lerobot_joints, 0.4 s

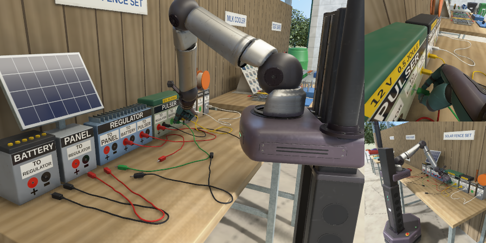R joints 24 61 -31 98 15 -13 75, 444 -478 58, 52 -18 -84, -34 -94 -1, 3, tips 15 34 124, 16 58 125, 7 45 62, -10 43 56, -22 42 51. Torso joints 742. Base. Camera 174 799 425, 18 -94 -27, -98 -19 0
{"j1.pos": 23.5, "j2.pos": 61.1, "j3.pos": -31.4, "j4.pos": 97.5, "j5.pos": 14.8, "j6.pos": -13.2, "j7.pos": 75.3, "grip.pos": 3, "thumb_x.pos": 15.4, "thumb_y.pos": 33.9, "thumb_z.pos": 123.7, "index_x.pos": 15.8, "index_y.pos": 58.2, "index_z.pos": 125.5, "middle_x.pos": 6.7, "middle_y.pos": 45.0, "middle_z.pos": 62.4, "ring_x.pos": -10.2, "ring_y.pos": 43.2, "ring_z.pos": 56.0, "little_x.pos": -21.8, "little_y.pos": 41.6, "little_z.pos": 51.0, "t1.pos": 742.1, "forward.pos": 0.0, "left.pos": 0.0, "turn_left.pos": 0.0}

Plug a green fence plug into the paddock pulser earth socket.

{"j1.pos": 22.2, "j2.pos": 62.3, "j3.pos": -32.4, "j4.pos": 95.1, "j5.pos": 16.3, "j6.pos": -11.1, "j7.pos": 75.4, "grip.pos": 0, "thumb_x.pos": 16.9, "thumb_y.pos": 49.2, "thumb_z.pos": 118.7, "index_x.pos": 18.7, "index_y.pos": 41.2, "index_z.pos": 118.5, "middle_x.pos": 6.6, "middle_y.pos": 44.5, "middle_z.pos": 62.6, "ring_x.pos": -10.4, "ring_y.pos": 43.5, "ring_z.pos": 55.9, "little_x.pos": -21.4, "little_y.pos": 41.5, "little_z.pos": 51.0, "t1.pos": 742.1, "forward.pos": -0.1, "left.pos": -0.1, "turn_left.pos": 0.0}
